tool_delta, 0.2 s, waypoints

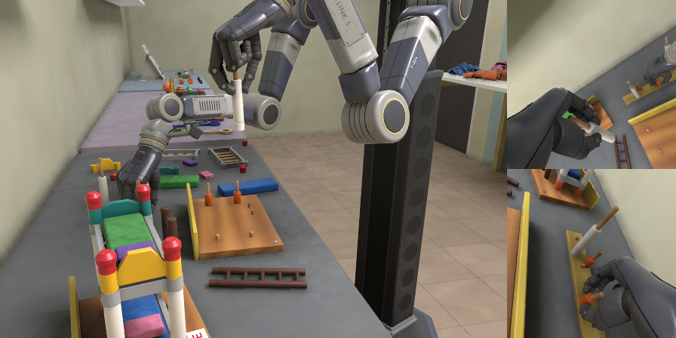R -242 393 891, 0 100 0, -43 0 -90, 15, tips 16 31 124, 24 61 125, 6 62 125, -10 40 66, -21 39 59. L -28 101 743, 1 100 0, 95 0 30, 9, tips 15 -35 124, 23 -59 125, 5 -60 125, -10 -43 56, -22 -42 50. Base. Camera 426, 0 32 95, 100 1 0

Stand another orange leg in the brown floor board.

R500500500500500500495t499503500i500498500m500497500r500500500l500500500 L500500500500500500491t502482493i499510496m500509496r500501500l500500500 B500500500
